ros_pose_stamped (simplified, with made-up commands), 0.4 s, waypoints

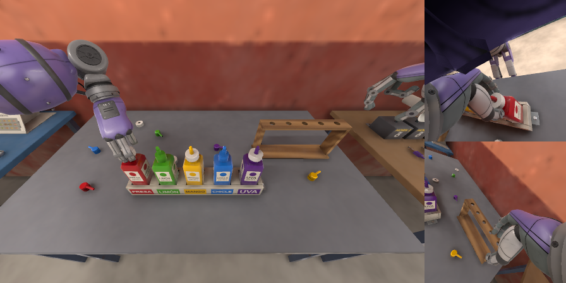R 489 -442 287, 0 0 -100, 87 49 0, 46, tips 15 16 124, 24 77 125, 6 77 125, -10 40 66. L 437 239 188, 0 0 -100, 84 54 0, 37, tips 15 -21 124, 24 -73 125, 6 -74 126, -10 -43 56. Base. Head 0 45. Camera 177 0 486, 71 0 -71, 0 -100 0
right_pose: {position: {x: 0.4891, y: -0.4417, z: 0.2870}, orientation: {x: 0.505, y: 0.863, z: -0.001, w: 0.000}}
right_gripper: {position: 0.0459}
right_thumb: {thumb_x: 0.0145, thumb_y: 0.0161, thumb_z: 0.1239}
right_index: {index_x: 0.0235, index_y: 0.0770, index_z: 0.1253}
right_middle: {middle_x: 0.0060, middle_y: 0.0771, middle_z: 0.1252}
right_ring: {ring_x: -0.0099, ring_y: 0.0404, ring_z: 0.0657}
left_pose: {position: {x: 0.4371, y: 0.2392, z: 0.1885}, orientation: {x: 0.482, y: 0.876, z: 0.002, w: 0.001}}
left_gripper: {position: 0.0374}
left_thumb: {thumb_x: 0.0150, thumb_y: -0.0210, thumb_z: 0.1244}
left_index: {index_x: 0.0244, index_y: -0.0730, index_z: 0.1253}
left_middle: {middle_x: 0.0059, middle_y: -0.0737, middle_z: 0.1255}
left_ring: {ring_x: -0.0100, ring_y: -0.0430, ring_z: 0.0557}
base: {forward: 0.0000, left: 0.0000, turn_left: 0.000}
head: {pan: 0.000, tilt: 0.786}

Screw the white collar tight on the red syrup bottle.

right_pose: {position: {x: 0.4889, y: -0.4416, z: 0.2875}, orientation: {x: 0.505, y: 0.863, z: -0.001, w: 0.001}}
right_thumb: {thumb_x: 0.0141, thumb_y: 0.0158, thumb_z: 0.1239}
right_ring: {ring_x: -0.0099, ring_y: 0.0402, ring_z: 0.0655}
left_pose: {position: {x: 0.4356, y: 0.2393, z: 0.1888}, orientation: {x: 0.049, y: 0.999, z: 0.001, w: -0.001}}
left_gripper: {position: 0.0421}
left_thumb: {thumb_x: 0.0150, thumb_y: -0.0180, thumb_z: 0.1244}
left_index: {index_x: 0.0243, index_y: -0.0751, index_z: 0.1253}
left_middle: {middle_x: 0.0059, middle_y: -0.0750, middle_z: 0.1244}
left_ring: {ring_x: -0.0100, ring_y: -0.0430, ring_z: 0.0567}
base: {forward: 0.0001, left: 0.0000, turn_left: 0.000}
